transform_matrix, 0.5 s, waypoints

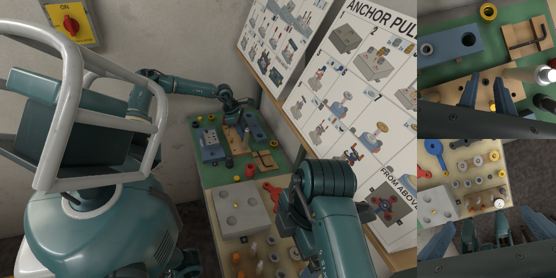R 383 -97 1122, 0 0 -100, 0 -100 0, 110. L 454 486 892, 37 -19 -91, -46 -89 0, 25. Base. Camera 202 -268 1605, 9 72 -69, 99 -16 -3
right matrix: 1.000 -0.002 0.000 0.383 -0.002 -1.000 0.001 -0.097 0.000 -0.001 -1.000 1.122; gripper: 0.110
left matrix: 0.810 -0.456 0.370 0.454 -0.412 -0.890 -0.194 0.486 0.418 0.005 -0.909 0.892; gripper: 0.025
base: 0.000 0.000 0.000

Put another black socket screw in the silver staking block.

left matrix: 0.809 -0.456 0.370 0.454 -0.413 -0.890 -0.195 0.486 0.418 0.005 -0.908 0.877
